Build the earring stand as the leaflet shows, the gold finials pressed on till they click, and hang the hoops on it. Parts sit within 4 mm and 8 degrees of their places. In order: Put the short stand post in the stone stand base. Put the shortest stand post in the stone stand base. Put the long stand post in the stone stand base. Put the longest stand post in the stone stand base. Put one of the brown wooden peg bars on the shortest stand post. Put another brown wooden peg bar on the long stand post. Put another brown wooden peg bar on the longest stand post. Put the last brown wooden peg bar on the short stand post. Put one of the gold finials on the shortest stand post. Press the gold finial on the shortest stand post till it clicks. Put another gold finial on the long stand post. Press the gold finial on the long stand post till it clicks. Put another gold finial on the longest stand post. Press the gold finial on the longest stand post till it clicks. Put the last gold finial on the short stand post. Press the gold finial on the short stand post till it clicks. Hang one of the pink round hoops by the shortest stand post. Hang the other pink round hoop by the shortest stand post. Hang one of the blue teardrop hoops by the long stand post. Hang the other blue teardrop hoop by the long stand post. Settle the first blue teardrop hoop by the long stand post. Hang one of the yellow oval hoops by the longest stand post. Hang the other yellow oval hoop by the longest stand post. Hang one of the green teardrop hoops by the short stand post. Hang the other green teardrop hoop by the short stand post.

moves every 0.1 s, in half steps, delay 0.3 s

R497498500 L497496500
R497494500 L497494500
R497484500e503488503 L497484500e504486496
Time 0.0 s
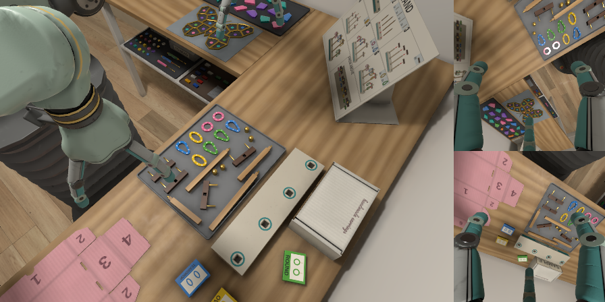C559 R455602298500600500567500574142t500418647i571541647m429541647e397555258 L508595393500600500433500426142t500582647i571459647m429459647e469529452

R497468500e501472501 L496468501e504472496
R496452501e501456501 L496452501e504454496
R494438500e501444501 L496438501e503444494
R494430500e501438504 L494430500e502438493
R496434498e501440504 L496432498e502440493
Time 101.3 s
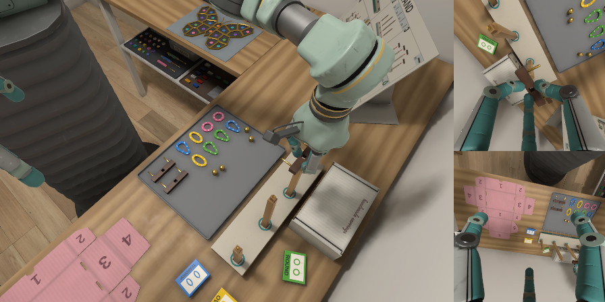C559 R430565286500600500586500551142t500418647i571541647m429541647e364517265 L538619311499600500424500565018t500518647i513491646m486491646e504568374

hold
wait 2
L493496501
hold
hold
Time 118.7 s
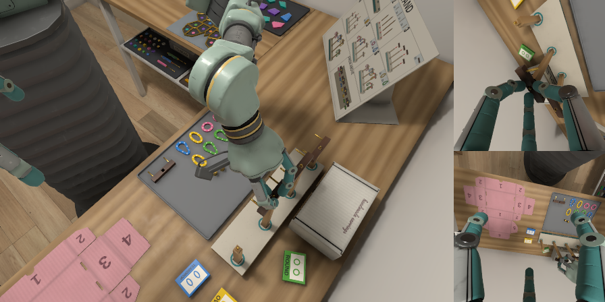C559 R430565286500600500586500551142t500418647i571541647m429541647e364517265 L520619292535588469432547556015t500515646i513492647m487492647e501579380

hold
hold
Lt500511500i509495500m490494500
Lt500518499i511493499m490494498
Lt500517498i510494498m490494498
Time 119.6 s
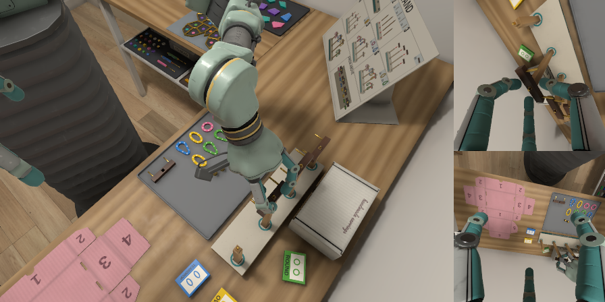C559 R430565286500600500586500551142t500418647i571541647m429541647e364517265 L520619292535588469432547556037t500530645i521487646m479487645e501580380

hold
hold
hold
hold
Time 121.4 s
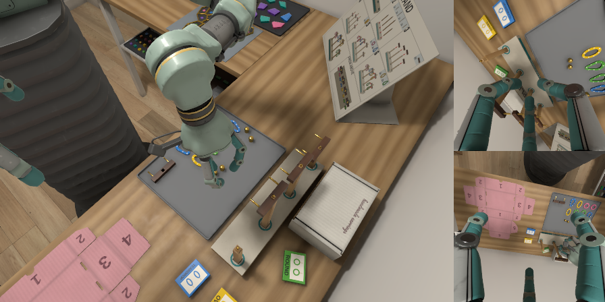C559 R430565286500600500586500551142t500418647i571541647m429541647e364517265 L493624307518596481424526559032t500524647i520488646m479488647e503578385

L397568553513504515500
L398570552513504515500e472552502
L401576549512502513500
L406578545512502510500
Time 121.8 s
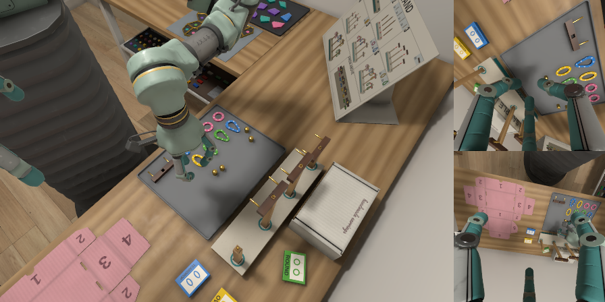C559 R430565286500600500586500551142t500418647i571541647m429541647e364517265 L476635317509599489423514563032t500524647i520488646m479488647e500584387

L420578540511500506500
L436570531
L461548519
L478524509503500500500
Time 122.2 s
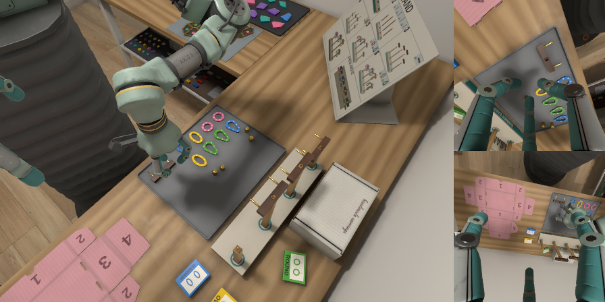C559 R430565286500600500586500551142t500418647i571541647m429541647e364517265 L460648325501600496424503564032t500524647i520488646m479488647e496593388

hold
hold
hold
hold
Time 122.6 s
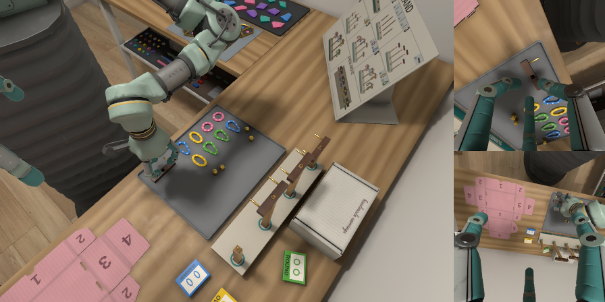C559 R430565286500600500586500551142t500418647i571541647m429541647e364517265 L452658330500600500424500565032t500524647i520488646m479488647e491599388

hold
L500496500
hold
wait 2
L499512501
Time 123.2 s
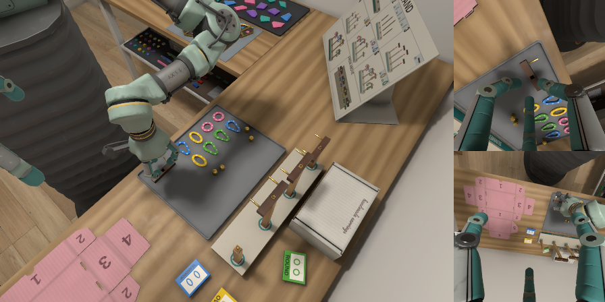C559 R430565286500600500586500551142t500418647i571541647m429541647e364517265 L452658330500600500424500565032t500524647i520488646m479488647e491599388

L497528503
L496540504499498499500
L494540503
L496534501
L497528500
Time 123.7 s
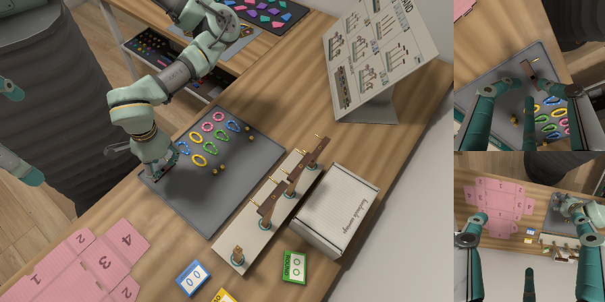C559 R430565286500600500586500551142t500418647i571541647m429541647e364517265 L453659330500600500424500565032t500524647i520488646m479488647e491600388

L499524501500500500500
L499518501
L499512501
hold
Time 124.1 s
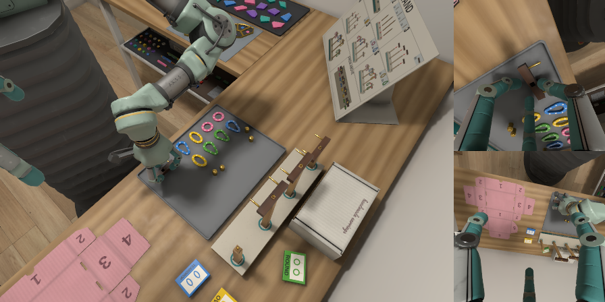C559 R430565286500600500586500551142t500418647i571541647m429541647e364517265 L452666330500600500423500564032t500524647i520488646m479488647e488604390

hold
hold
Lt500493500i495503500m506503500
hold
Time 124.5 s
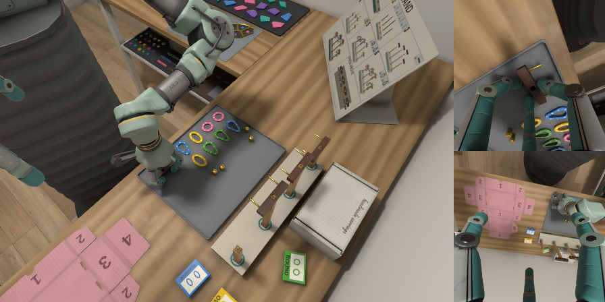C559 R430565286500600500586500551142t500418647i571541647m429541647e364517265 L452669330500600500423500564032t500524647i520488646m479488647e487605391

Li495503500
Lt500496500i496502500m504502499
Lt500495499i495504499m505504498
Lt500493498i495505499m505505498
Lt500492497i495506498m505506498
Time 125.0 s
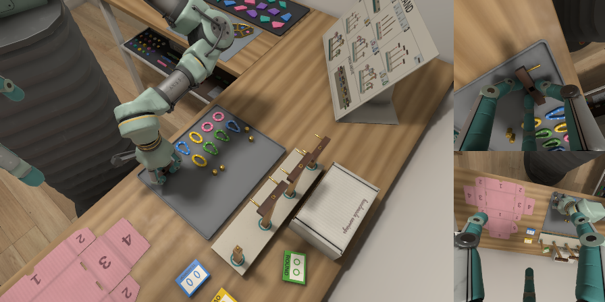C559 R430565286500600500586500551142t500418647i571541647m429541647e364517265 L452669330500600500423500564023t500519647i516490647m484490647e487605391

Lt500491496i496506498m504507498
Lt500490495i497507497
hold
hold
hold
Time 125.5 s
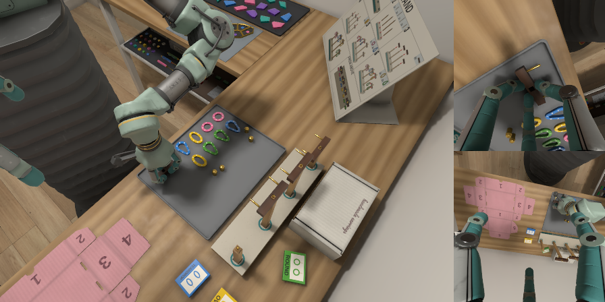C559 R430565286500600500586500551142t500418647i571541647m429541647e364517265 L452669330500600500423500564018t500519648i513491647m487491647e487605391

L497480500
L499462496500502500500e508488488
L508442479e514478474
L516432461503504500500
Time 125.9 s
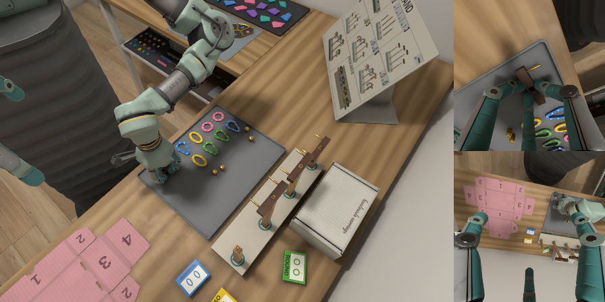C559 R430565286500600500586500551142t500418647i571541647m429541647e364517265 L452669330500600500423500564017t500518647i513491647m487491647e487605391

L531430436504504502500
L544432417504504502500
L553438403
L559440398501502501500
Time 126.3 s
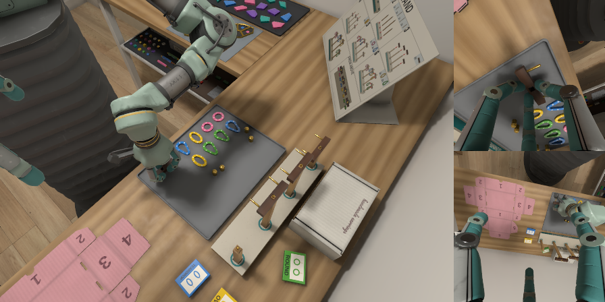C559 R430565286500600500586500551142t500418647i571541647m429541647e364517265 L454662327500600500424500565017t500519647i513491647m487491647e489602388

L563442400e498464423
L565442403499500501500e494466425
L568444406e492464426
L574442409499498501500e491460425
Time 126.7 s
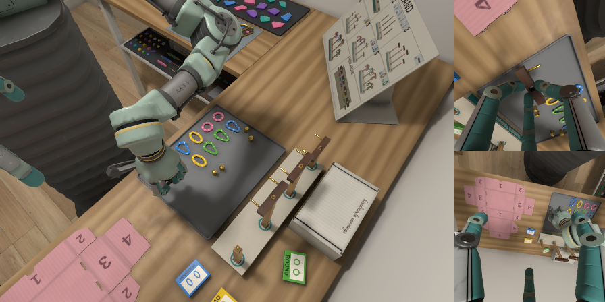C559 R430565286500600500586500551142t500418647i571541647m429541647e364517265 L462652312499600502425498566017t500519647i513491647m487491647e492594375

L578442410e487458423
L579438415
L582438420499498499500
L584438426497498497500
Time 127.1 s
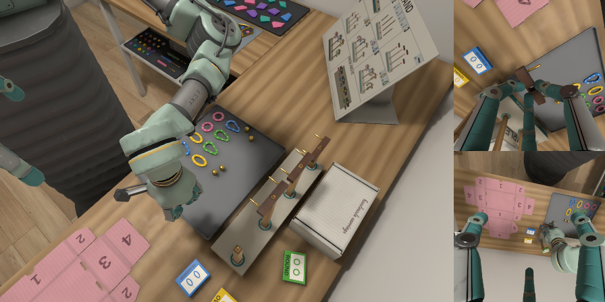C559 R430565286500600500586500551142t500418647i571541647m429541647e364517265 L473643296498600502425497566017t500518647i513491647m487491647e491588363

L588440433
L589444440497498497500
L581460453496498496500
L568476468
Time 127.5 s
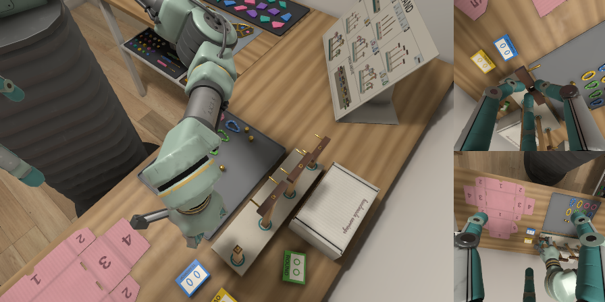C559 R430565286500600500586500551142t500418647i571541647m429541647e364517265 L487633281498600502424497565017t500518647i513491647m487491647e488580351

L543490485497500494500
L520496495
L503496500
hold
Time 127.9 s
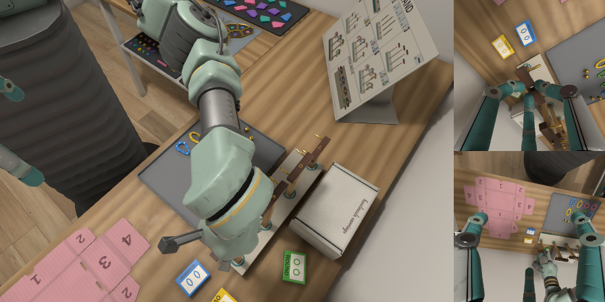C559 R430565286500600500586500551142t500418647i571541647m429541647e364517265 L501626272499600500424499564017t500518647i513491647m487491647e484571341

hold
hold
hold
hold
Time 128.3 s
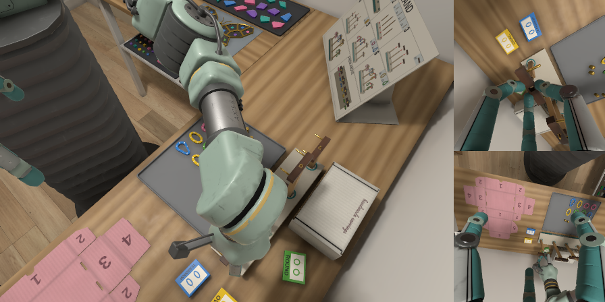C559 R430565286500600500586500551142t500418647i571541647m429541647e364517265 L504626271500600500424501565017t500518647i513491647m487491647e483569339

L495496507
L494496508
hold
hold
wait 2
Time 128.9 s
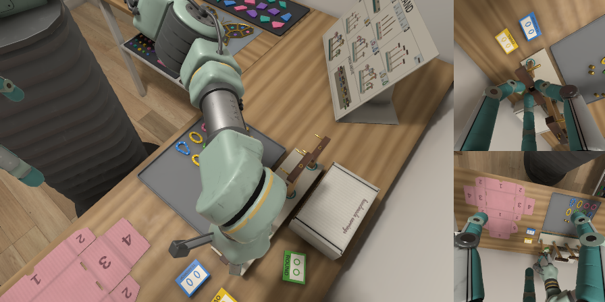C559 R430565286500600500586500551142t500418647i571541647m429541647e364517265 L504626271500600500424501565017t500518647i513491647m487491647e484570340

L496500501
L496502501
L496506501
L496508501503498500500
L496508501
L496508501
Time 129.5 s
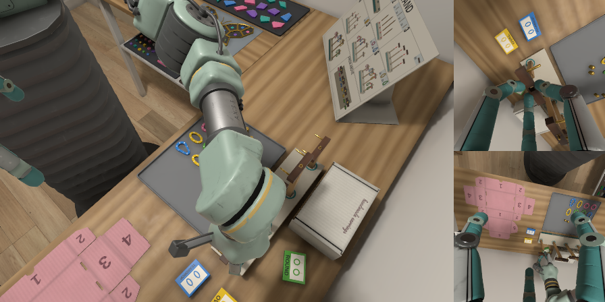C559 R430565286500600500586500551142t500418647i571541647m429541647e364517265 L504627271500600500424501565017t500518647i513491647m487491647e484570340

L497508503
L496510504
L496510504
L494510503
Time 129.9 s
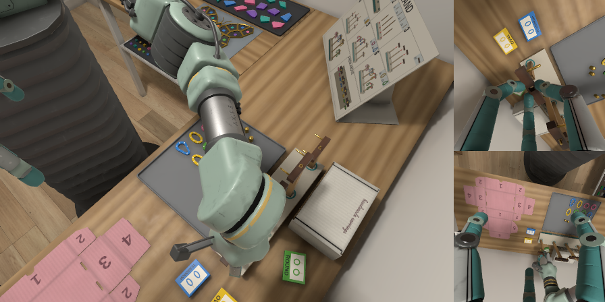C559 R430565286500600500586500551142t500418647i571541647m429541647e364517265 L504629271500600501423500564017t500518647i513491647m487491647e482570338

L494508503
L494508503
L496508504
L496510504
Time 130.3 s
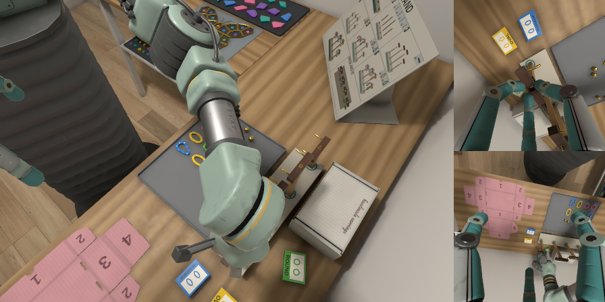C559 R430565286500600500586500551142t500418647i571541647m429541647e364517265 L504631271500600501423500564017t500518647i513491647m487491647e481571338

L496510504
L494510505
L496496504
L497492506
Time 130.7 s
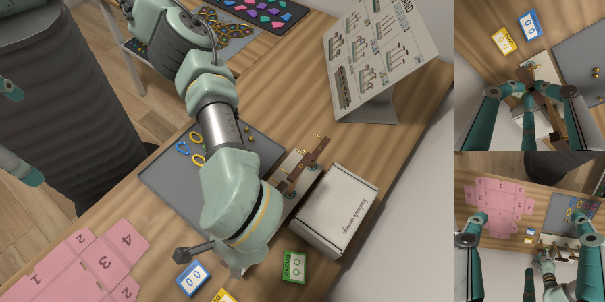C559 R430565286500600500586500551142t500418647i571541647m429541647e364517265 L504633271500600501423500564017t500518647i513491646m487491647e481572337

hold
hold
hold
hold
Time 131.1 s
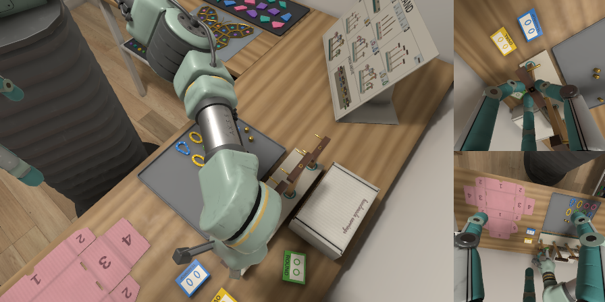C559 R430565286500600500586500551142t500418647i571541647m429541647e364517265 L504634271500600501423500564017t500518647i513491646m488491647e480572337

L494488505
L496480504
L496470504
L496464504
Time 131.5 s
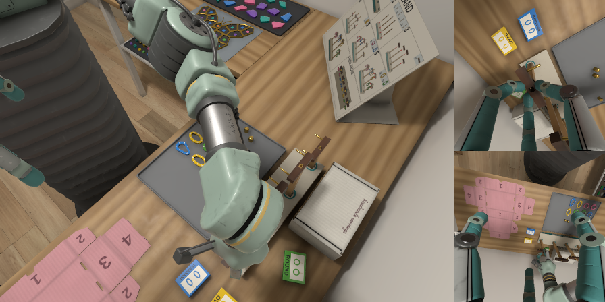C559 R430565286500600500586500551142t500418647i571541647m429541647e364517265 L504633271500600501423500564017t500518647i513491646m488491647e481572338

L496464504
L494468503
L496476504
hold
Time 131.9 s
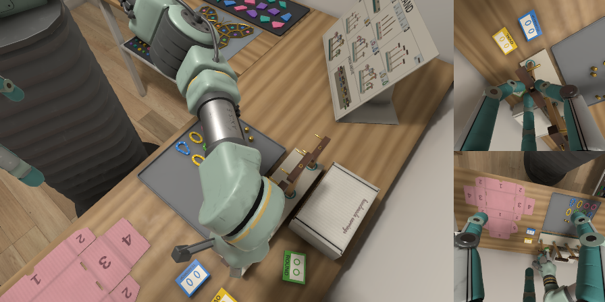C559 R430565286500600500586500551142t500418647i571541647m429541647e364517265 L504630271500600501423500564017t500518647i513491646m488491647e482571338

hold
hold
hold
L496498504
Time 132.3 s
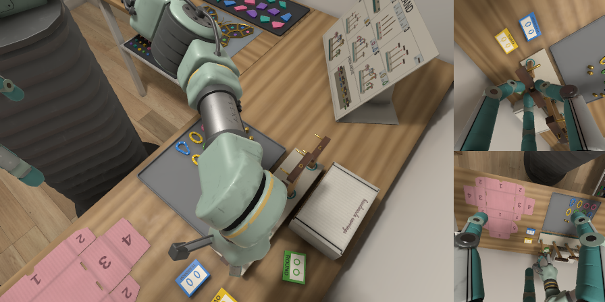C559 R430565286500600500586500551142t500418647i571541647m429541647e364517265 L504626271500600501423500564017t500518647i513491646m488491647e483569338

L496502504500500503500
L496506504498500504500
L496508504497500506500
L496510504497500506500
L496510504495498507500
L496510504495498507500
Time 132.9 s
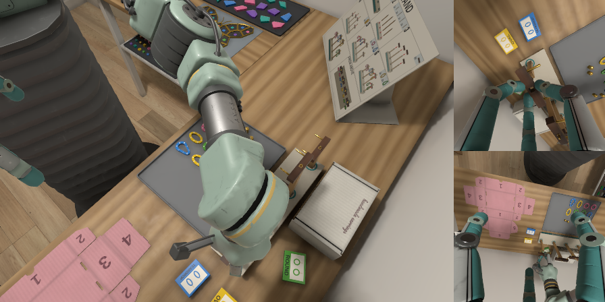C559 R430565286500600500586500551142t500418647i571541647m429541647e364517265 L504627271499600501423499564017t500518647i513491646m488491647e482569338

L496510504
L497510506497500503500
L496510504
L496510504499500501500
